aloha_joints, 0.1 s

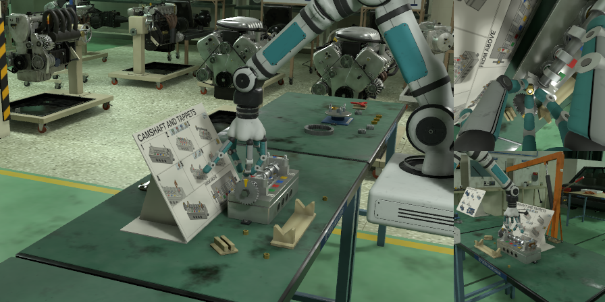R joints 4 22 113 0 46 -163, 544 -29 134, 0 0 -100, -94 35 0, 19, tips 0 -17 147, 113 -37 129, 10 14 147, -11 14 147, -112 -37 130. Torso joints 658. Base. Camera -54 1502 674, 38 -88 -29, -92 -40 3
[0.061, 0.376, 1.965, 0.002, 0.797, -2.844, 0.12, 0.000, -0.017, 0.147, 0.113, -0.037, 0.129, 0.010, 0.014, 0.147, -0.011, 0.014, 0.147, -0.112, -0.037, 0.130, 0.658, 0.000, 0.000, 0.000]

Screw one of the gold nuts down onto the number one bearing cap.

[0.060, 0.375, 1.966, 0.001, 0.798, -2.911, 0.12, 0.000, -0.018, 0.147, 0.113, -0.037, 0.129, 0.010, 0.014, 0.147, -0.011, 0.014, 0.147, -0.113, -0.037, 0.129, 0.658, 0.000, 0.000, 0.000]
